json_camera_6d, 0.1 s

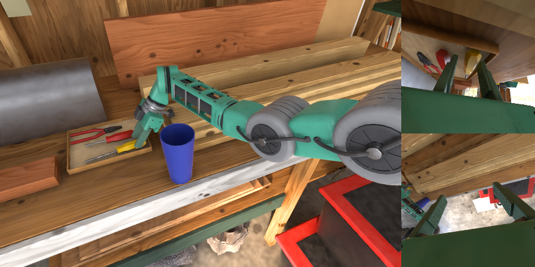R 436 -450 645, -14 69 71, 94 -14 32, 104. L -218 27 769, -50 76 40, 39 62 -69, 42. Camera 1649, 0 -74 -67
{"right": {"position": [0.436, -0.450, 0.645], "rotation": [-0.325, -0.709, 0.626, 0.935, -0.143, 0.323], "gripper": 0.104}, "left": {"position": [-0.218, 0.027, 0.769], "rotation": [0.772, 0.190, 0.607, 0.387, 0.617, -0.685], "gripper": 0.042}}

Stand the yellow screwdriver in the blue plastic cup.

{"right": {"position": [0.436, -0.450, 0.645], "rotation": [-0.325, -0.709, 0.627, 0.936, -0.143, 0.323], "gripper": 0.104}, "left": {"position": [-0.217, 0.033, 0.773], "rotation": [0.772, 0.191, 0.606, 0.386, 0.616, -0.686], "gripper": 0.042}}
